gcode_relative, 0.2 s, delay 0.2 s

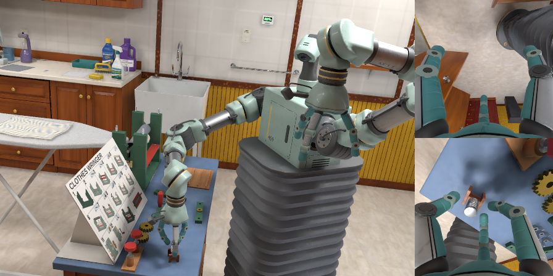R 478 41 49, -1 0 -100, -19 -98 0, 45, tips 0 -56 147, 15 8 147, -15 9 147. L 271 410 528, 0 0 -100, 0 -100 0, 142, tips 0 82 147, 71 -41 147, -71 -41 147. Base. Camera 848 1089 840, -38 -86 -35, -93 37 9

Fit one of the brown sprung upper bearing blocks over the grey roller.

T1 G91 G1 X0.1 Y0.0 Z-1.0 A0.0 B0.0 C0.0 S44.6
